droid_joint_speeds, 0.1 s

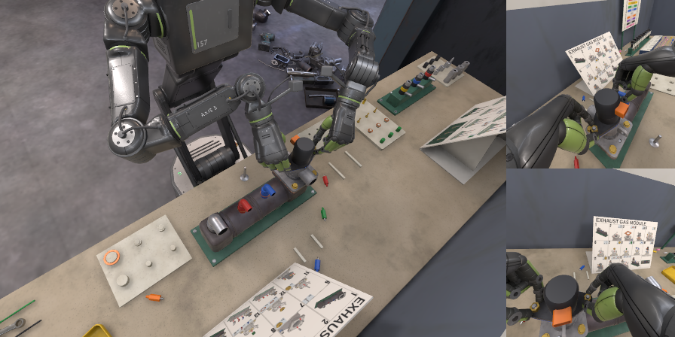R joints 68 28 -68 114 33 -95 109, 520 -43 213, 21 38 -90, 87 -49 -1, 2, tips 15 35 124, 16 60 125, 6 44 70, -10 40 62, -21 40 57. L joints 72 40 -68 96 84 -57 29, 524 59 212, -21 -38 -90, -87 50 0, 3, tips 14 -34 124, 16 -60 125, 7 -44 66, -10 -41 59, -21 -40 53. Torso joints 444. Base. Camera 769 -378 821, -40 35 -85, 58 81 6

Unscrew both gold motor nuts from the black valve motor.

[0.00, 0.00, 0.00, 0.00, 0.00, 0.00, 0.00, 1.00, 0.000, 0.000, 0.000, 0.000, 0.000, 0.000, 0.000, 0.000, -0.015, 0.000, 0.000, 0.000, 0.000, 0.000, 0.000, 0.00, 0.00, 0.00, 0.00, 0.00, 0.00, 0.00, 1.00, 0.000, 0.000, 0.000, 0.000, 0.000, 0.000, 0.000, 0.000, 0.000, 0.000, 0.000, 0.000, 0.000, 0.000, 0.000, 0.000, 0.000, 0.000, 0.00]
